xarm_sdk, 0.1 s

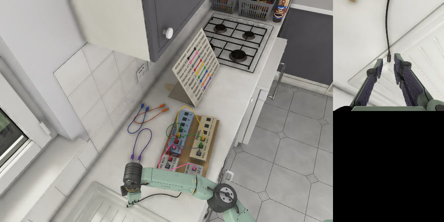R 885 -126 74, 15 11 -98, -64 77 -2, 26. Base. Camera 549 157 1197, 25 -56 -79, -94 -33 -6
arm.set_servo_cartesian([885.5, -125.6, 74.1, -179.0, 10.7, -139.8])
arm.set_gripper_position(183)
base.move(0.0, 0.0, 0.0)

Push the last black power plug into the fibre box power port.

arm.set_servo_cartesian([887.2, -125.6, 71.2, -179.6, 10.8, -141.2])
base.move(0.1, -0.1, 0.0)
